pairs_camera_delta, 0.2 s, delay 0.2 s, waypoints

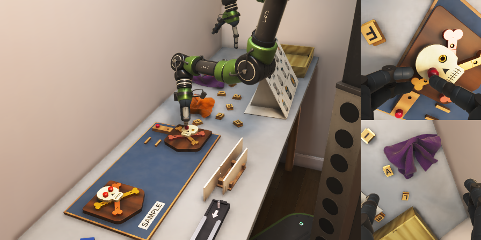R 224 -409 1855, -16 72 68, -65 -59 48, 126, tips 0 -75 146, 12 74 147, -12 74 147. L 23 10 1496, 5 88 46, 3 46 -89, 21, tips 0 20 133, 12 -18 131, -12 -18 131. Base. Camera 815, -4 -87 -50

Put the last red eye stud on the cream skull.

R: position x=+1 y=-1 z=-2 rotation rx=+0.1 ry=+0.0 rz=+0.0 | L: position x=-47 y=-33 z=-3 rotation rx=+0.9 ry=+21.0 rz=+12.1 grip=-4 thumb thumb_x=+0 thumb_y=-2 thumb_z=-3 index index_x=+0 index_y=+2 index_z=+0 middle middle_x=+0 middle_y=+2 middle_z=+0 | base forward=+0 left=+0 turn_left=+0.0
